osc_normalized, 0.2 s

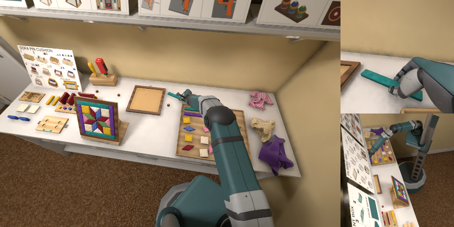R 496 632 17, -16 51 -84, 95 30 0, 10, tips 15 28 124, 15 62 125, 6 44 68. Base. Head 46 58. Camera -12 223 821, 37 38 -85, 72 -69 0

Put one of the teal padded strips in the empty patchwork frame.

[0.000, 0.001, 0.071, 0.000, 0.000, 0.000, 1.00, 0.000, 0.000, 0.000, 0.000, 0.000, 0.000, 0.000, 0.000, -0.006, 0.000, 0.000, 0.000, 0.000, 0.000]
